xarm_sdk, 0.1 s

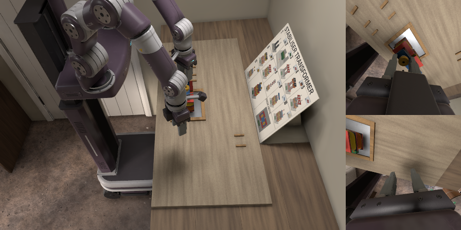R 357 -351 170, -1 0 -100, 45 -89 -1, 40. L 385 -88 169, 0 0 -100, 68 -74 0, 34. Base. Camera 411 -958 1007, -7 62 -78, 100 1 -9
right.set_servo_cartesian([356.8, -350.7, 170.0, -179.6, 0.3, 26.8])
right.set_gripper_position(361)
left.set_servo_cartesian([384.5, -88.0, 169.1, -180.0, -0.2, 42.5])
left.set_gripper_position(306)
base.move(0.0, 0.0, 0.0)

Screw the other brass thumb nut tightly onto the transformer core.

left.set_servo_cartesian([384.7, -88.5, 169.3, -180.0, -0.2, 42.1])
left.set_gripper_position(0)
base.move(-0.1, -0.1, 0.0)
